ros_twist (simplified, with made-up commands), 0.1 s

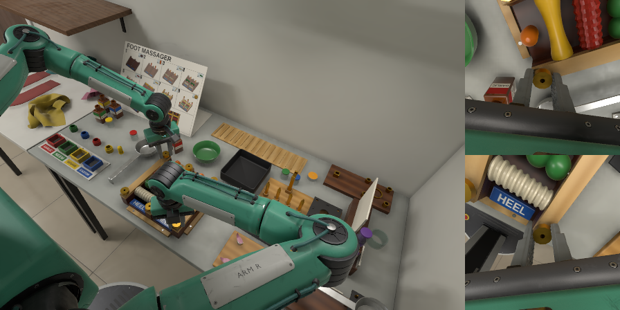R 390 -83 69, 0 0 -100, 72 -69 0, 24. L 572 145 71, 0 0 -100, -91 42 0, 26. Base. Camera 149 -403 780, 59 36 -73, 58 -81 6

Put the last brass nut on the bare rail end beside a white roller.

right_twist: {linear: {x: 0.000, y: 0.000, z: 0.000}, angular: {x: 0.00, y: 0.04, z: -2.23}}
right_gripper: {position: 0.000}
left_twist: {linear: {x: 0.000, y: 0.000, z: 0.000}, angular: {x: -0.01, y: 0.01, z: -2.22}}
left_gripper: {position: 0.000}
cmd_vel: {linear: {x: 0.000, y: 0.000}, angular: {z: 0.00}}
